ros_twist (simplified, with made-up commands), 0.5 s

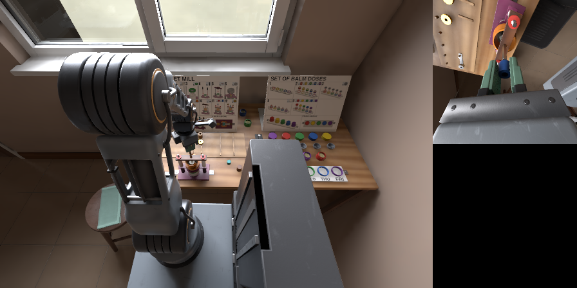R 58 -317 961, -1 0 -100, -51 86 0, 19. Base. Head -89 54. Camera -59 94 1547, 1 -58 -81, -100 -2 0

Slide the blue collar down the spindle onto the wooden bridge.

twist: {linear: {x: 0.000, y: -0.001, z: -0.020}, angular: {x: 0.00, y: 0.00, z: 0.00}}
gripper: {position: 0.009}
cmd_vel: {linear: {x: 0.000, y: 0.000}, angular: {z: 0.000}}
head: {pan: 0.00, tilt: 0.00}
